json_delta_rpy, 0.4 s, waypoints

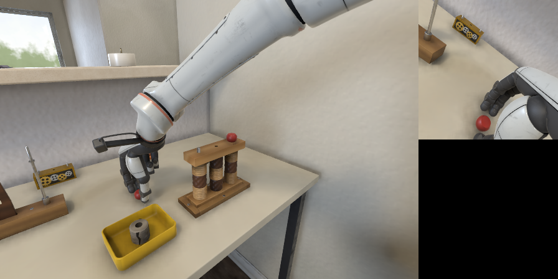R 682 122 23, 0 0 -100, 100 -2 0, 44, tips 21 34 176, 34 99 178, 9 99 178, -14 57 94, -30 55 85. Base. Camera 186 276 360, 72 -60 -36, -65 -76 -1

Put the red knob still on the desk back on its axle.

{"arm": {"position": {"x": -0.9, "y": 0.8, "z": -0.7}, "rotation": {"roll": -0.1, "pitch": 0.2, "yaw": -0.2}, "grip": 0.22, "thumb": {"thumb_x": 0.2, "thumb_y": 6.2, "thumb_z": 0.0}, "index": {"index_x": 0.0, "index_y": -9.6, "index_z": 0.0}, "middle": {"middle_x": 0.0, "middle_y": -7.4, "middle_z": 0.0}, "ring": {"ring_x": -0.1, "ring_y": 0.0, "ring_z": 0.1}, "little": {"little_x": 0.4, "little_y": 0.0, "little_z": 0.0}}, "base": {"forward": -0.3, "left": 0.0, "turn_left": 0.0}}
